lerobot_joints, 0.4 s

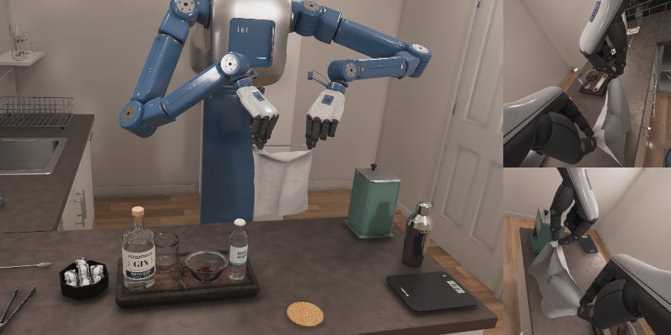R joints 23 25 -40 133 31 -96 19, 518 -33 332, -6 -5 -100, 76 65 -8, 0, tips 21 55 178, 24 75 179, 9 63 91, -15 60 81, -31 59 74. L joints 56 63 -76 134 54 -58 36, 515 165 329, -13 -3 -99, -77 63 8, 0, tips 21 -57 176, 24 -78 177, 9 -63 92, -15 -60 82, -31 -58 74. Torso joints 747. Camera 1937 -421 797, -91 24 -35, 23 97 7
{"right_j1.pos": 23.4, "right_j2.pos": 25.2, "right_j3.pos": -40.3, "right_j4.pos": 132.9, "right_j5.pos": 31.2, "right_j6.pos": -96.4, "right_j7.pos": 18.8, "right_grip.pos": 0, "right_thumb_x.pos": 20.8, "right_thumb_y.pos": 55.3, "right_thumb_z.pos": 177.5, "right_index_x.pos": 23.7, "right_index_y.pos": 74.8, "right_index_z.pos": 178.9, "right_middle_x.pos": 9.0, "right_middle_y.pos": 62.9, "right_middle_z.pos": 91.2, "right_ring_x.pos": -14.6, "right_ring_y.pos": 59.6, "right_ring_z.pos": 81.5, "right_little_x.pos": -30.9, "right_little_y.pos": 58.7, "right_little_z.pos": 74.0, "left_j1.pos": 56.0, "left_j2.pos": 63.5, "left_j3.pos": -75.9, "left_j4.pos": 134.1, "left_j5.pos": 54.4, "left_j6.pos": -57.9, "left_j7.pos": 35.7, "left_grip.pos": 0, "left_thumb_x.pos": 21.5, "left_thumb_y.pos": -57.1, "left_thumb_z.pos": 175.8, "left_index_x.pos": 23.7, "left_index_y.pos": -78.3, "left_index_z.pos": 177.1, "left_middle_x.pos": 9.0, "left_middle_y.pos": -63.2, "left_middle_z.pos": 91.7, "left_ring_x.pos": -14.6, "left_ring_y.pos": -60.0, "left_ring_z.pos": 81.8, "left_little_x.pos": -30.7, "left_little_y.pos": -58.3, "left_little_z.pos": 74.0, "t1.pos": 746.7}

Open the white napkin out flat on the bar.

{"right_j1.pos": 23.7, "right_j2.pos": 25.0, "right_j3.pos": -40.2, "right_j4.pos": 132.8, "right_j5.pos": 31.8, "right_j6.pos": -97.0, "right_j7.pos": 18.9, "right_grip.pos": 0, "right_thumb_x.pos": 22.1, "right_thumb_y.pos": 65.3, "right_thumb_z.pos": 174.7, "right_index_x.pos": 25.0, "right_index_y.pos": 65.8, "right_index_z.pos": 176.2, "right_middle_x.pos": 9.0, "right_middle_y.pos": 62.7, "right_middle_z.pos": 91.2, "right_ring_x.pos": -14.3, "right_ring_y.pos": 59.8, "right_ring_z.pos": 81.6, "right_little_x.pos": -30.3, "right_little_y.pos": 58.6, "right_little_z.pos": 74.0, "left_j1.pos": 56.4, "left_j2.pos": 63.4, "left_j3.pos": -75.9, "left_j4.pos": 133.8, "left_j5.pos": 55.6, "left_j6.pos": -58.2, "left_j7.pos": 35.3, "left_grip.pos": 0, "left_thumb_x.pos": 21.4, "left_thumb_y.pos": -59.5, "left_thumb_z.pos": 175.2, "left_index_x.pos": 23.5, "left_index_y.pos": -75.9, "left_index_z.pos": 176.5, "left_middle_x.pos": 8.9, "left_middle_y.pos": -63.2, "left_middle_z.pos": 91.5, "left_ring_x.pos": -14.8, "left_ring_y.pos": -60.3, "left_ring_z.pos": 81.7, "left_little_x.pos": -30.0, "left_little_y.pos": -58.4, "left_little_z.pos": 73.7, "t1.pos": 746.5}
